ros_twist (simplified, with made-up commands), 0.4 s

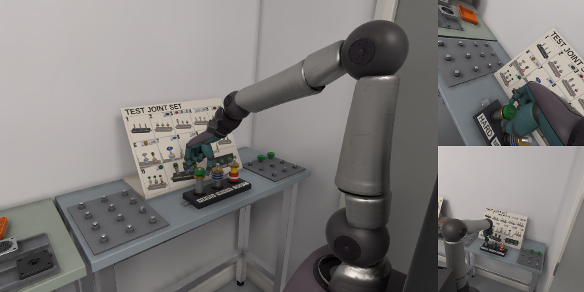R 516 -17 87, 0 -2 -100, 97 26 -1, 23, tips 15 20 124, 15 73 126, 6 43 74, -10 40 66, -21 39 60. Base. Camera -28 547 428, 61 -73 -32, -76 -64 3

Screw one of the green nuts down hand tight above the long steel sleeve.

twist: {linear: {x: 0.001, y: -0.002, z: 0.000}, angular: {x: 0.00, y: 0.00, z: 0.00}}
gripper: {position: 0.021}
thumb: {thumb_x: 0.000, thumb_y: 0.006, thumb_z: 0.000}
index: {index_x: -0.001, index_y: -0.006, index_z: 0.001}
middle: {middle_x: 0.000, middle_y: 0.000, middle_z: 0.000}
ring: {ring_x: 0.000, ring_y: 0.000, ring_z: 0.000}
little: {little_x: 0.000, little_y: 0.000, little_z: 0.000}
cmd_vel: {linear: {x: 0.000, y: 0.000}, angular: {z: 0.000}}
